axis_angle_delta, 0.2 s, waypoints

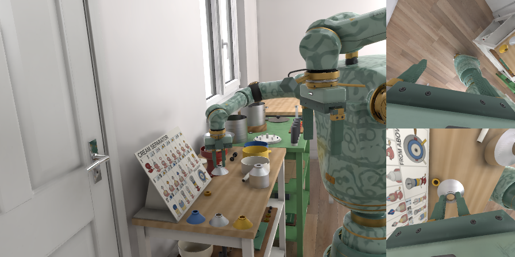R 466 -335 141, 0 0 -100, -99 11 0, 25. L 391 380 424, 0 0 -100, 0 -100 0, 110. Base. Camera 769 1092 662, -14 -96 -24, -98 16 -8

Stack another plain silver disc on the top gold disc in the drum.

right position: -0.6 -4.8 2.8; rotation: -0.64 0.68 -0.37 0.2; gripper: 0.0
left position: 0.0 0.0 0.0
base: 0.0 0.0 0.0
